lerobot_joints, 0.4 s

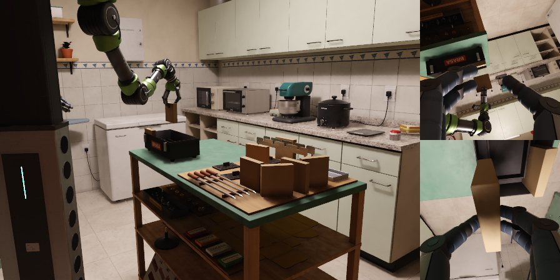R joints 19 31 87 -15 -81 -137, 683 -424 265, 21 16 -97, -51 86 3, 19, tips 0 -18 145, 12 18 147, -12 18 146. L joints -12 -29 141 0 -36 -131, 440 78 290, 53 -60 -60, 85 41 34, 33, tips 0 26 146, 12 -25 147, -12 -25 147. Torso joints 792. Base. Camera -1233 -613 440, 98 -2 -20, -2 -100 -2
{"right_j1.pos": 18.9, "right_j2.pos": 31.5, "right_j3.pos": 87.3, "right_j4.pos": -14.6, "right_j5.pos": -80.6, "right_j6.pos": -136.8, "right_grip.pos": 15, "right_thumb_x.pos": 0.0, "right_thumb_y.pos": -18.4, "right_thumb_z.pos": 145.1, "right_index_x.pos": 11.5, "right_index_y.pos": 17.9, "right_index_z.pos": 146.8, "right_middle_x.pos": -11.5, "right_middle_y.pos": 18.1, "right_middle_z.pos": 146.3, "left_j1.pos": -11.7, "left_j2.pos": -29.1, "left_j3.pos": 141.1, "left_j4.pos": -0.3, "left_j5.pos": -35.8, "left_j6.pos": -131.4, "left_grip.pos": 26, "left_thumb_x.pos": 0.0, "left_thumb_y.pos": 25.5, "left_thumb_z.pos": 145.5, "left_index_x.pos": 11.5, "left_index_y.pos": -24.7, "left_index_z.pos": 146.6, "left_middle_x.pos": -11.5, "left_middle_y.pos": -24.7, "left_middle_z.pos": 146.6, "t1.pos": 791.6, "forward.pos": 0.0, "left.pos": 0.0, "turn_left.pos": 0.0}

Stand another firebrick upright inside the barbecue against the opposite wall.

{"right_j1.pos": 18.0, "right_j2.pos": 27.4, "right_j3.pos": 83.7, "right_j4.pos": -17.6, "right_j5.pos": -72.1, "right_j6.pos": -134.4, "right_grip.pos": 3, "right_thumb_x.pos": 0.0, "right_thumb_y.pos": -1.4, "right_thumb_z.pos": 139.1, "right_index_x.pos": 11.5, "right_index_y.pos": 1.9, "right_index_z.pos": 140.8, "right_middle_x.pos": -11.5, "right_middle_y.pos": 3.1, "right_middle_z.pos": 140.3, "left_j1.pos": -11.7, "left_j2.pos": -29.2, "left_j3.pos": 141.1, "left_j4.pos": -0.2, "left_j5.pos": -35.7, "left_j6.pos": -131.5, "left_grip.pos": 26, "left_thumb_x.pos": 0.0, "left_thumb_y.pos": 25.8, "left_thumb_z.pos": 145.6, "left_index_x.pos": 11.5, "left_index_y.pos": -24.5, "left_index_z.pos": 146.2, "left_middle_x.pos": -11.5, "left_middle_y.pos": -24.5, "left_middle_z.pos": 146.2, "t1.pos": 791.7, "forward.pos": 0.1, "left.pos": 0.1, "turn_left.pos": 0.0}
